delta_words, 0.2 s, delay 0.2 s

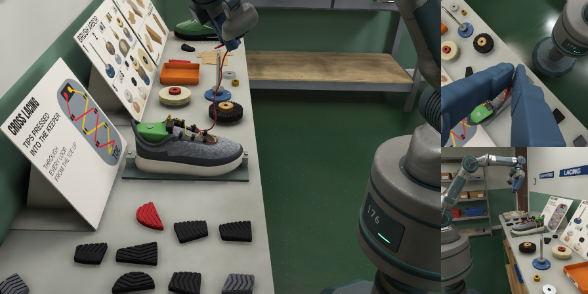R 30 315 899, 32 82 46, 54 24 -81, 3. Base. Camera 1502, 1 54 84, 100 -2 0

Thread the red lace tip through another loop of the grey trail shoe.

R right 6 down 25 near 68 tipnear 11 cw 10 tipleft 3 close 1
